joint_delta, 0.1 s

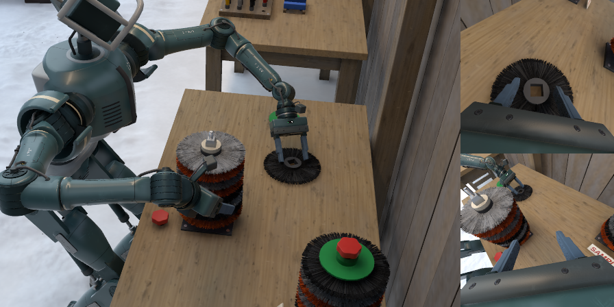R joints 125 67 -118 90 -38 65 -57, 506 -276 995, 25 70 -67, 94 -34 -1, 74. L joints 86 54 -105 83 -49 34 -55, 583 215 783, 39 -64 -66, -85 -53 2, 69. Torso joints 262. Base. Camera 849 -1239 1932, -24 75 -62, 94 33 3

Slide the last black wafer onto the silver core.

L495499501497501498496460 B500500500
